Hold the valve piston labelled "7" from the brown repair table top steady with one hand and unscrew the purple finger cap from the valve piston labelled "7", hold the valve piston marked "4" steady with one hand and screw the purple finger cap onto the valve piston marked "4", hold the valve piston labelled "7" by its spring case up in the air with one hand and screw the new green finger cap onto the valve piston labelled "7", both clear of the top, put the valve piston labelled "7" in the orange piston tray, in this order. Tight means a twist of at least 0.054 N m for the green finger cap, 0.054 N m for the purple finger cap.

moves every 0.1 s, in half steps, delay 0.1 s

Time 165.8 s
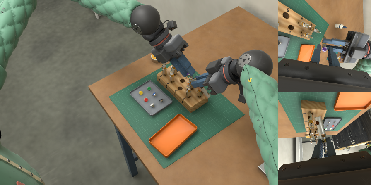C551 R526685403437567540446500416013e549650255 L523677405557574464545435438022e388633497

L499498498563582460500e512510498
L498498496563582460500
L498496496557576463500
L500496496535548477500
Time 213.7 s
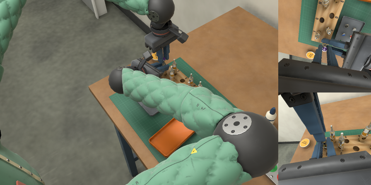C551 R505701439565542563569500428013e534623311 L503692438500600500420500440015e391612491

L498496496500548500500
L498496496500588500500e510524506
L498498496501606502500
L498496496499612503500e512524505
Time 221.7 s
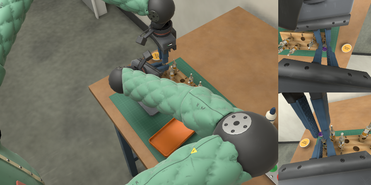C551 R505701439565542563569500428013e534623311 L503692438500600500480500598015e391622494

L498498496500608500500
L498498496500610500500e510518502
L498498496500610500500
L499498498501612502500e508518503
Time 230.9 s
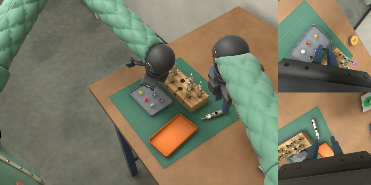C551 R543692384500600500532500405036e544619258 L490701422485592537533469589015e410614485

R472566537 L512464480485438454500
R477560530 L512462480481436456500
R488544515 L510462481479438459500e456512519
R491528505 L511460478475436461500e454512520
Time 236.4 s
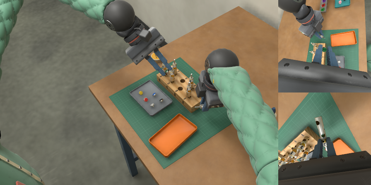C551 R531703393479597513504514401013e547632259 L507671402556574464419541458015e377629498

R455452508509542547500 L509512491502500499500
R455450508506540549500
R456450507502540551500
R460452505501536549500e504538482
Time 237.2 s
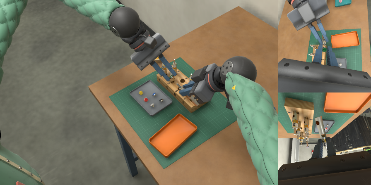C551 R515685396438568539448501415013e548644248 L508674400557574464419542459015e378629498

R496496497
R498496496500500500500
hold
L500498496
L505502493
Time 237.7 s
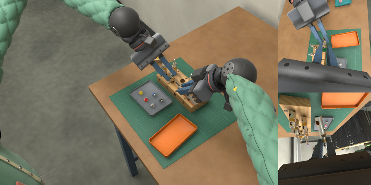C551 R515685397437567540447500415013e548645248 L508674400557574464419542459015e379629498

L508506489
L510508488e523500497
L508508489e522496495
L505504493e517502498
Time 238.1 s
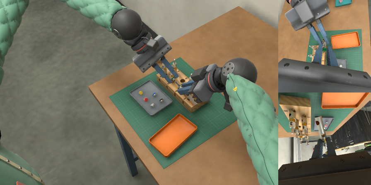C551 R515685397437567540447500415013e548645248 L510676399557574464419542459015e381629497

L503504494
hold
L503502496504504495500
L500502496526534482500
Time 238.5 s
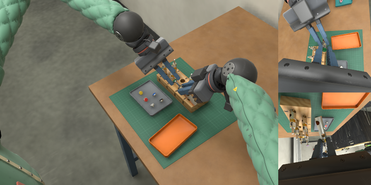C551 R515685396438567539447500415013e548645248 L511677398557574464419542459015e382629497

L500502496551564468500e511502499
R496494497501500502500 L500502496562578463500
R496494497 L500500496565582461500
L499502498564582462500e511506499
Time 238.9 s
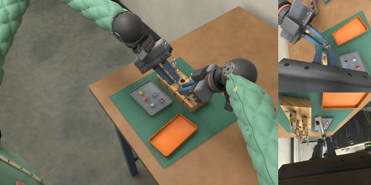C551 R515685396438567540447500415013e548645248 L511677398557574465426565517015e382629498

L499502498565584461500
L499502498564582462500
L501502497565584461500e511502499
L502502499564580462500
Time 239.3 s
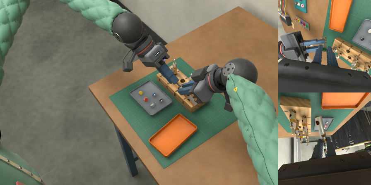C551 R515685396437567540447500415013e548645248 L510677399557574464477556580015e381629498

L502500499562578463500
L502500499562578463500e511504499
L502500499562578463500
L504500498562578463500
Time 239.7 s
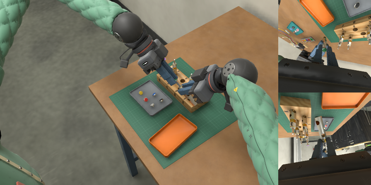C551 R515685396437567540447500415013e548645248 L510678399557574465541512591015e381630498

L504500498562580463500e514500497
L504498498562580463500
L503498496564580462500
L503498496564582459500e512502498
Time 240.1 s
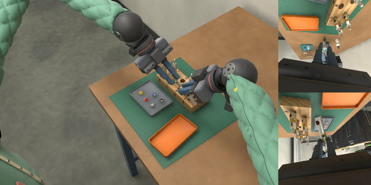C551 R515685396437567540447500415013e548645248 L511678400557574464580461546015e381630498

L503498496563582460500
L502498495565584461500
L503498494567584460500e515502499
L503498494564582459500
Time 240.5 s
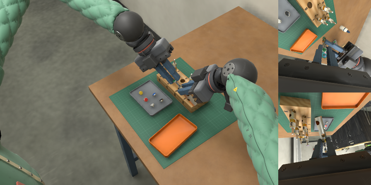C551 R515685396437567539447500415013e548645248 L511677400557574465569434471015e382629498

L503498494564582459500
L501498493565584461500e513504500
L501498493564584462500
L501498493564582462500e514500497
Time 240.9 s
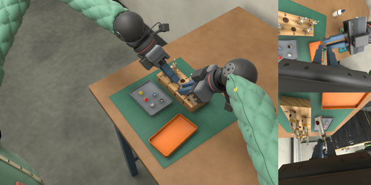C551 R515685396437567540447500415013e548645248 L511677399557574465513450415015e382629498

L501500493565582461500
L499498494544558472500
L496496497519526488500
L496494500505506497500
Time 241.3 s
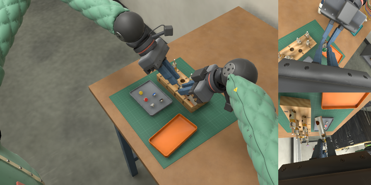C551 R515685396437567540447500415013e548645248 L511677399557574464460487409015e382629498

L496492500
hold
L496494497
hold
hold
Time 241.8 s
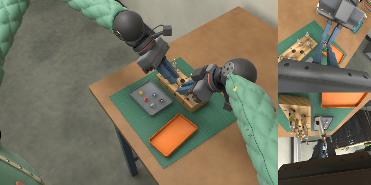C551 R515684397437567540447500415013e548645248 L511676399557574465460488409015e382629498

L499496498500500500504
L501498497500500500510
L500498496500500500507
L500498496496494502500
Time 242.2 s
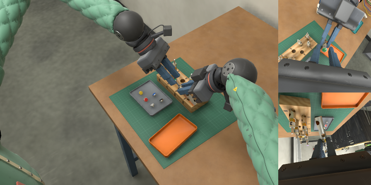C551 R515685396437567540447500415013e548645248 L511676399557574465460488409023e382629498

L498500496474466516500e510498497
L498502496451436531500
L498500496440422536500
L499500498436416538500e509506500
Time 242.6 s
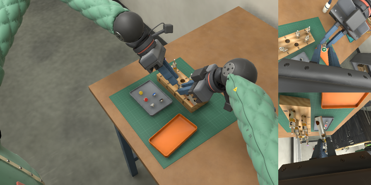C551 R515685396437567540447500415013e548645248 L511677399557574465503455411022e382630498

L499500498436418538500
L500500496436418538500e511502499
L500500496436418538500
L498498496436418538500e509504500
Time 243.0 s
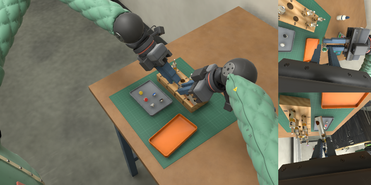C551 R515685396437567540447500415013e548645248 L511678399557574465563433461022e382629498

L499498498437420540500
L499496498439420539500e511502499
L498498496436418538500
L498496496436416538500e510500497
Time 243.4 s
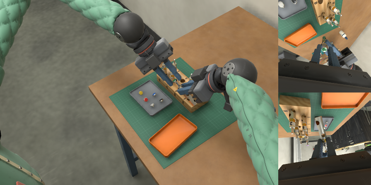C551 R515685396437567540447500415013e548645248 L511678399557574465581455536022e382630498

L499496498438418537500
L500496496438420537500
L498498496436420538500e509504500
L499498498436418538500
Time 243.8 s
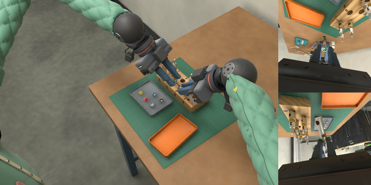C551 R515685396437567540447500415013e548645248 L511678399557574465547506588022e382629498

L499498498436418538500e508500498
L498498496436420538500
L500496496435418539500
L500496496438418537500e512502498
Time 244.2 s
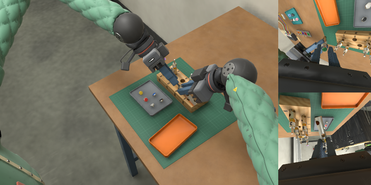C551 R515685396437567540447500415013e548645248 L511678399557574464482554582022e382630498

L499498498437418540500
L498496496436418538500
L499496498436416538500e509504500
L499498498436418538500
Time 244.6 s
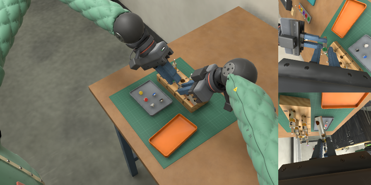C551 R515685396437567540447500415013e548645248 L511678399557574465428566522022e382629497

L498498496438420537500e507504501
L498498496440424536500
L500496496464452521500
hold
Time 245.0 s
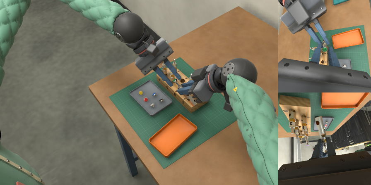C551 R515685396437567540447500415013e548645248 L511678399557574465419543460022e382630498

L498498496498498501500
L499498498500500500493
L499496498
L498496496500500500493
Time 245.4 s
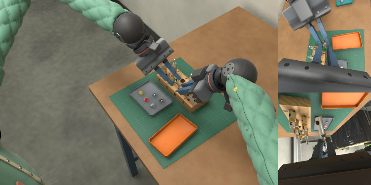C551 R515685396437567540447500415013e548645248 L511678399557574465420542458016e382630498

hold
L498498496505506497500
L499496498527536483494e508498498
L499496498549566469504
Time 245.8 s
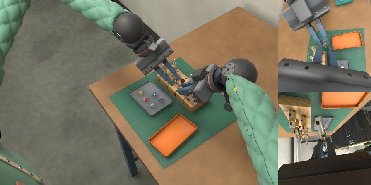C551 R515685396437567540447500415013e548645248 L511678399557574465418550471015e382629498

L498496496562578463500
L498498496564580462500e509504500
L499496498564582462500
L499496498564584462500e510500497
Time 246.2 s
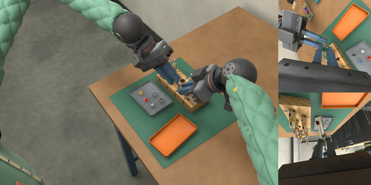C551 R515685396437567540447500415013e548645248 L511678399557574465441567545015e382630498

L499498498564582462500
L498496496565582461500
L498496496565582461500e511502499
L498496496565582461500
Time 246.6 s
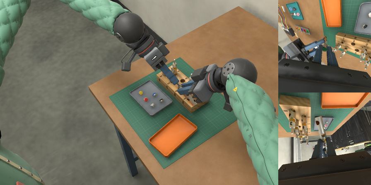C551 R515685396437567540447500415013e548645248 L511678399557574464502542591015e382630498

L499498498565584461500e510498497
L499498498565584461500
L499496498564580462500
L499496498565582461500e509504500
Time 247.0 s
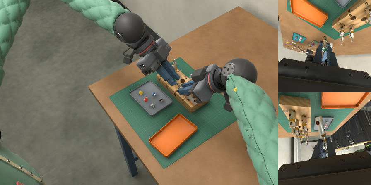C551 R515685397437567540447500415013e548645248 L511678399557574464562489577015e382630498

L499498498565582461500
L498496496564580462500e509502500
L498496496563580460500
L499496498563582460500e508502498
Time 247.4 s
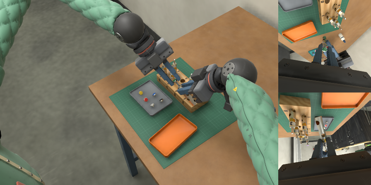C551 R515684396437567540447500415013e548645248 L511678399557574465581443512015e382630498

L499498498564582462500
L501496497565582461500
L499496498565582461500e507504501
L498498496564582462500
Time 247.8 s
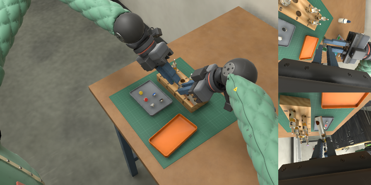C551 R515685397437567540447500415013e548645248 L511678399557574465547436439015e382629498

L498498496564582462500e509504500
L499498498564584459500
L499496498564582462500e510498497
L499496498558574465500
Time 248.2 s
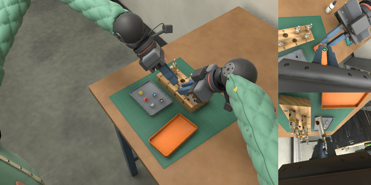C551 R515685397437567540447500415013e548645248 L511678399557574464481470407015e382629498

L500496496538548478500
L498498496513516491500
hold
L499496498
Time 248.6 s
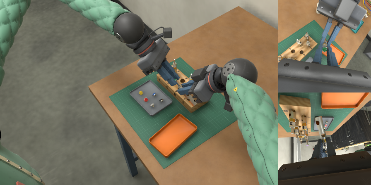C551 R515685396437567540447500415013e548645248 L511678399557574465459488409015e382630498

hold
hold
L498498496500500500510
L499498498500500500507
hold
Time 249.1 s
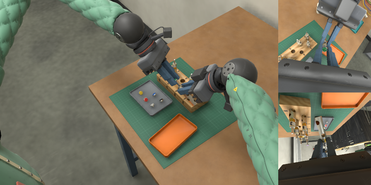C551 R515685396437567540447500415013e548645248 L511678399557574464459488410018e382630498

hold
L498496496487482509500
L500496496461448525500e511500499
L500498496443426534500
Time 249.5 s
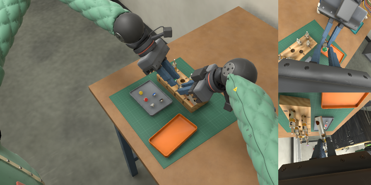C551 R515685396437567540447500415013e548645248 L511678399557574465470479407022e382629497

L498498496438418537500e507504501
L499496498436418538500
L499496498436418538500e507504501
L498498496436418538500
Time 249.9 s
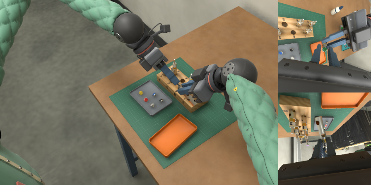C551 R515685396437567540447500415013e548645248 L511678399557574465535439429022e382630498

L498498496435416539500e510500497
L498498496436418541500
L500496496437420540500
L501496497438420537500e511504499
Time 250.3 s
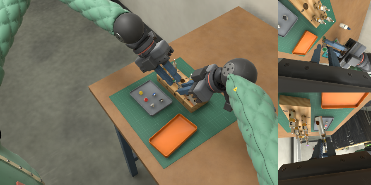C551 R515685396437567540447500415013e548645248 L511678399557574464579439498022e382630498

L499498498438418537500
L498498496436416538500e509504500
L498498496435416539500
L499496498436418538500e508500498
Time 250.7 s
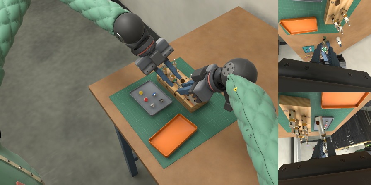C551 R515685396437567540447500415013e548645248 L511678399558574465570478568022e382630498

L499498498436418541500
L498496496436418538500
L498496496436418538500e507504501
L498498496436418538500
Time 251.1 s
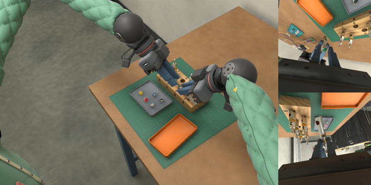C551 R515685396437567540447500415013e548645248 L511678399557574465515533593022e382630498

L501496497438420537500e511502499
L501498497436420538500
L498498496436418538500e508500498
L498498496436418538500
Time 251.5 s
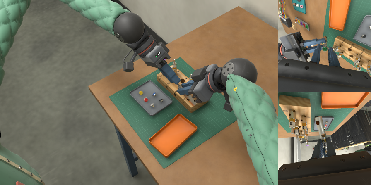C551 R515685396437567540447500415013e548645248 L511678399557574464451565558022e382629497

L498496496436418538500
L499496498436418538500e509504500
L499496498436418538500
L498496496451436531500
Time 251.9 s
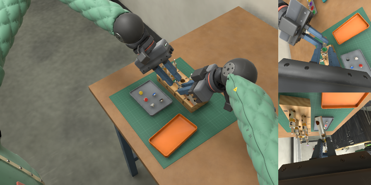C551 R515684396437567540447500415013e548645248 L511678399557574465418556484022e382629498

L498498496476470515500
hold
hold
L499498498502500499493
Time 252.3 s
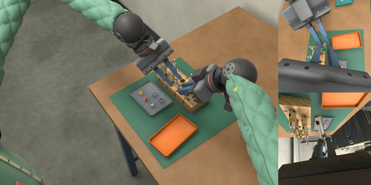C551 R515685396437567540447500415013e548645248 L511678399557574464419542458022e382630498

hold
hold
L500496496500500500494
hold
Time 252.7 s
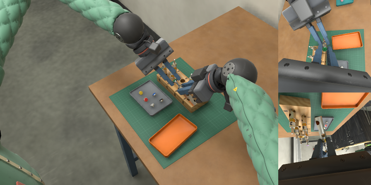C551 R515685396437567540447500415013e548645248 L511678399557574465420543458015e382630498

L498496496500500500494
L498498496514520493504
L498498496540552477500e512498496
L500496496558574465500
